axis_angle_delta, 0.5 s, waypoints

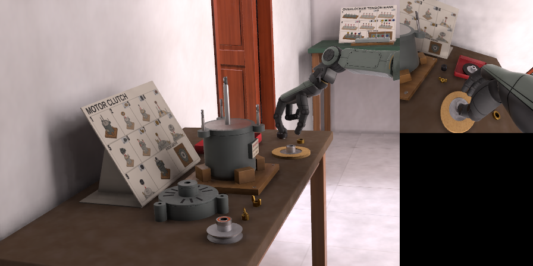R 451 25 85, -3 30 -95, 100 5 -1, 33, tips 19 30 149, 31 82 150, 8 82 150, -13 48 79. Camera -480 1599 539, 62 -75 -24, -78 -63 -7

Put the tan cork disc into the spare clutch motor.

position: -0.2 0.0 -5.2; rotation: -0.03 0.97 0.25 0.3; gripper: 3.3; thumb: 0.0 0.0 0.0; ring: 0.0 0.0 0.0
